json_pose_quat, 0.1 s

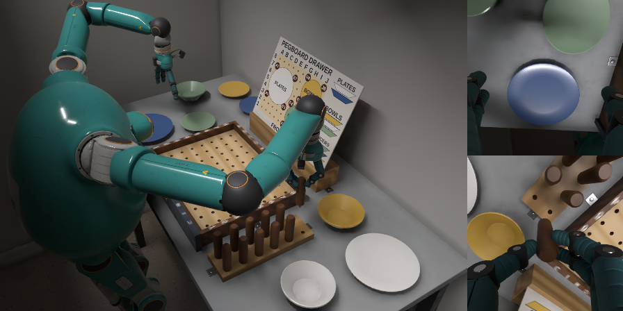R 482 -382 176, -1 0 -100, -73 69 0, 15, tips 0 -16 145, 12 15 146, -12 17 146. L 374 316 166, 0 0 -100, 0 -100 0, 126, tips 0 75 145, 12 -74 147, -12 -74 147. Base. Camera -107 -1063 974, 38 69 -62, 87 -49 -2
{"right": {"position": [0.482, -0.382, 0.176], "rotation": [0.003, 0.395, -0.919, -0.001], "gripper": 0.015, "thumb": [0.000, -0.016, 0.145], "index": [0.012, 0.015, 0.146], "middle": [-0.012, 0.017, 0.146]}, "left": {"position": [0.374, 0.316, 0.166], "rotation": [0.001, -1.000, -0.001, 0.000], "gripper": 0.126, "thumb": [0.000, 0.075, 0.145], "index": [0.012, -0.074, 0.147], "middle": [-0.012, -0.074, 0.147]}, "base": [0.000, 0.000, 0.000]}

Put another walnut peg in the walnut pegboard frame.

{"right": {"position": [0.496, -0.336, 0.190], "rotation": [0.003, 0.450, -0.893, 0.000], "gripper": 0.000, "thumb": [0.000, 0.002, 0.137], "index": [0.012, 0.001, 0.140], "middle": [-0.012, 0.000, 0.139]}}
